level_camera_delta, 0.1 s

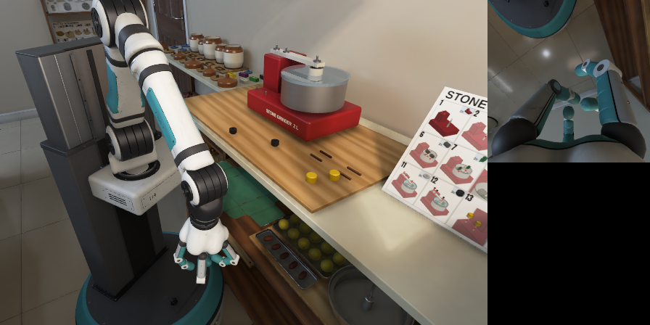R -94 588 501, -8 99 11, 60 14 -79, 32, tips 0 18 123, 29 -10 146, 16 22 108, -16 22 108, -29 -9 146. Base. Camera 1347, 0 53 85, 100 0 0

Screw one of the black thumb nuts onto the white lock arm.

R500503500500500500499t500500500i500500500m501500500r500500500l500500500 B500500500
